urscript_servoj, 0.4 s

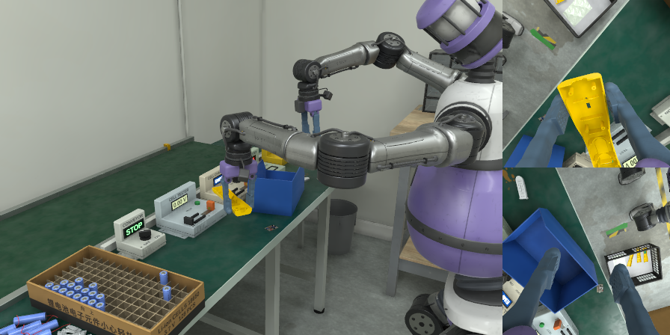R joints 116 -2 -113 68 -55 86 9, 504 19 252, -7 -8 -99, -78 63 0, 64. L joints 95 63 -95 86 92 -90 -11, 520 442 169, 1 1 -100, 56 83 1, 43. Torso joints 187. Camera -46 1327 664, 48 -80 -35, -86 -51 -1
servoj([2.0315, -0.0277, -1.9800, 1.1796, -0.9569, 1.5031, 0.1648]) # right
rq_move(92) # right
servoj([1.6624, 1.1042, -1.6566, 1.5053, 1.5994, -1.5642, -0.1987]) # left
rq_move(145) # left
set_torso([0.187])

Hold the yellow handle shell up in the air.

servoj([2.0306, -0.0365, -2.0465, 1.0939, -0.8527, 1.5010, 0.6053]) # right
servoj([1.6644, 0.9947, -1.6273, 1.6284, 1.6162, -1.5820, -0.0744]) # left
rq_move(169) # left
set_torso([0.186])
